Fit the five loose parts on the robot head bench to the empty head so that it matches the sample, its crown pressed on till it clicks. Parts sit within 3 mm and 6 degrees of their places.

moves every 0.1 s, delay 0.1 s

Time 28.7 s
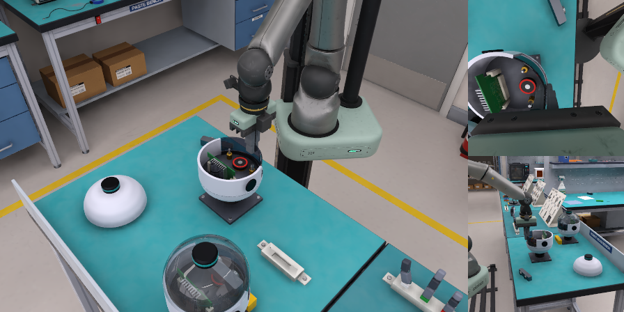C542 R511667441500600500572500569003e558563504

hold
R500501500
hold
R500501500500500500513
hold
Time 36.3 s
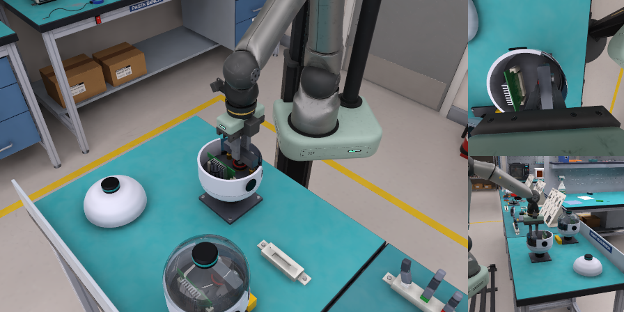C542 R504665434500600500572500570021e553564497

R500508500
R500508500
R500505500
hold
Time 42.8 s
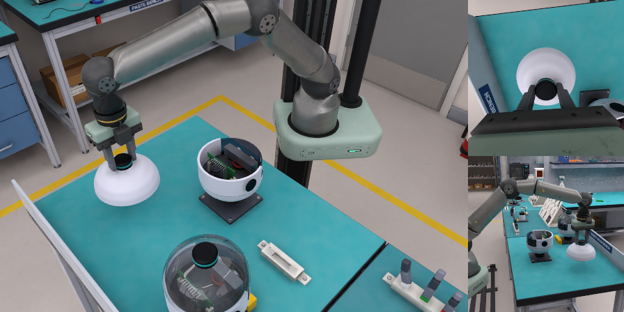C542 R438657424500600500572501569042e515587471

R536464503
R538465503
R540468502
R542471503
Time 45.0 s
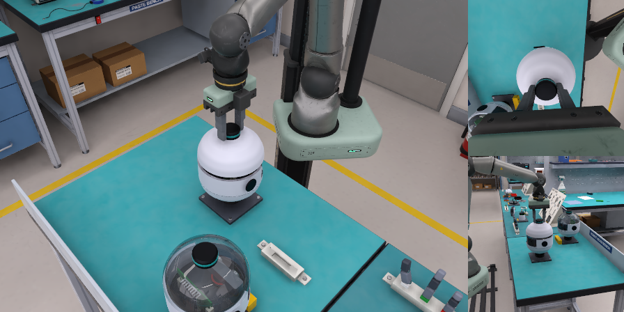C542 R498642428500600500572500569042e553564497

R500506501
R499506501
R499506500
R500506500
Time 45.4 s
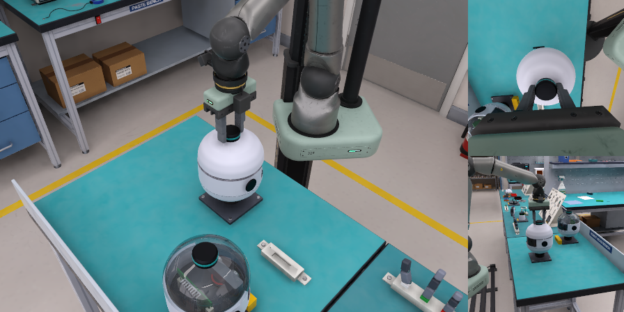C542 R498644428500600500572500569042e553564497

R500505501
R500506500
R500508500
hold
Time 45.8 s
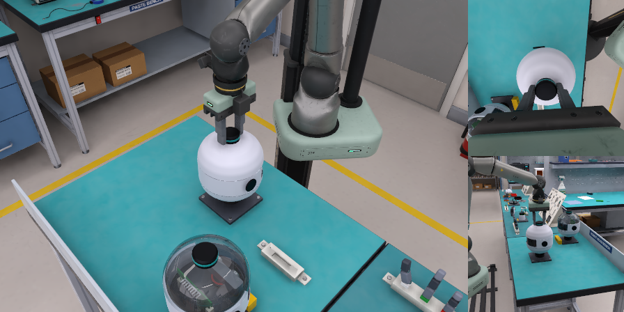C542 R498645428500600500572500569042e553564496

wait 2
R500504501
R500501501
R500499501
R500497501
R500496501
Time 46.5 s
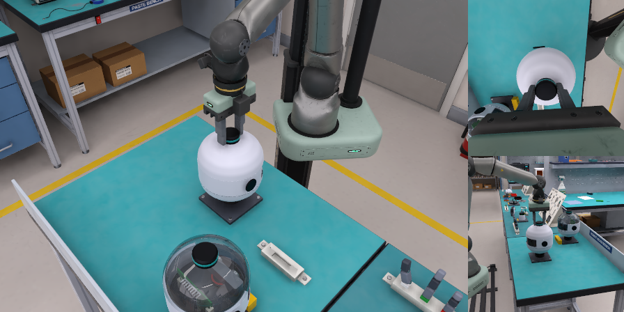C542 R498645428500600500572500569042e553564497

hold
hold
R500494501
R500493501501499500527
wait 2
R500500499500500500500
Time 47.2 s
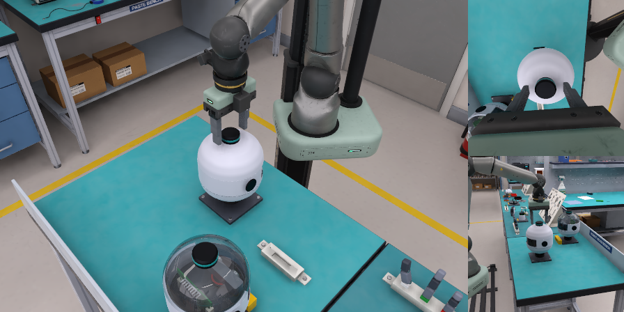C542 R497643428500600500572500570069e553564497

R500500500
R501493501
R500485500
R500474500
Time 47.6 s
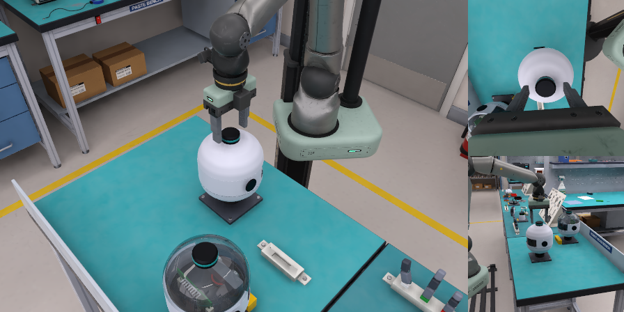C542 R498640428500600500572500570069e554564498

R500465500
R500461500
R500463500
R500472500
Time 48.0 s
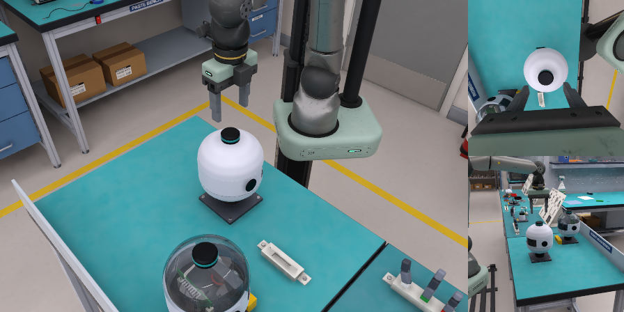C542 R498623428500600500572501570069e555563499

R500481500
R500490499
hold
hold
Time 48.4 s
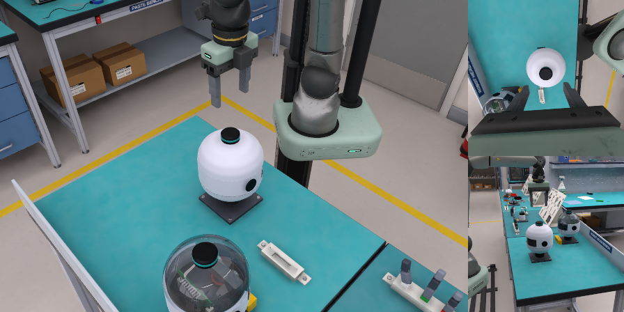C542 R498618428500600500572500570069e554563499

hold
hold
hold
hold
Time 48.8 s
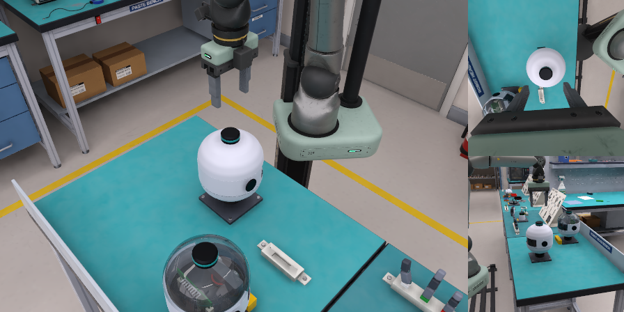C542 R498618428500600500572500570069e554563499

hold
hold
hold
hold
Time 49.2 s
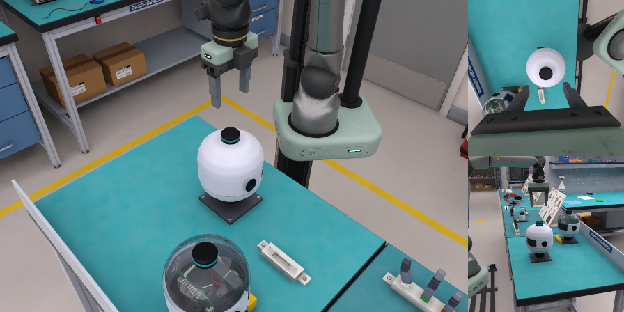C542 R498618428500600500572500570069e554563499

done
